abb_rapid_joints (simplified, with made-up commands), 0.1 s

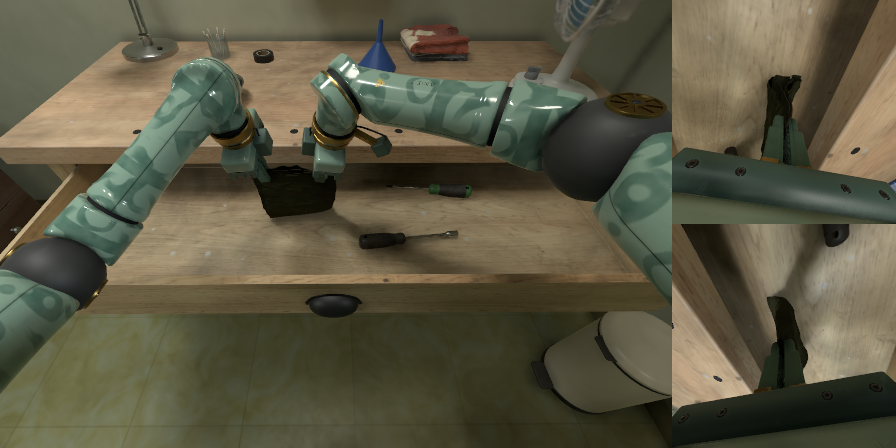R joints 101 5 -96 65 -120 77 129, 643 31 876, 29 20 -94, -95 1 -30, 4. L joints 69 19 -40 83 85 -121 -12, 644 144 875, 30 -13 -94, 95 0 30, 4. Torso joints 233. Base. Head 0 50. Camera 189 0 1262, 64 0 -77, 0 -100 0
T_ROB_R: MoveAbsJ [101.3,5.5,-95.8,65.2,-120.3,77.3,129.2], v10, fine, tool0;
T_ROB_R: g_MoveTo 4.0;
T_ROB_L: MoveAbsJ [68.8,18.8,-40.5,82.8,85.4,-121.0,-11.6], v10, fine, tool0;
T_ROB_L: g_MoveTo 4.3;
Set_torso [233.2];
Set_base [0.0,0.0,0.0];
Set_head [0.0,50.0];

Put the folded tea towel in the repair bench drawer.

T_ROB_R: MoveAbsJ [101.4,5.9,-97.6,67.3,-117.6,77.4,130.5], v150, fine, tool0;
T_ROB_R: g_MoveTo 0.0;
T_ROB_L: MoveAbsJ [67.6,19.8,-41.3,84.7,89.1,-123.7,-8.3], v150, fine, tool0;
T_ROB_L: g_MoveTo 5.4;
Set_torso [232.4];
Set_base [0.1,0.0,0.0];
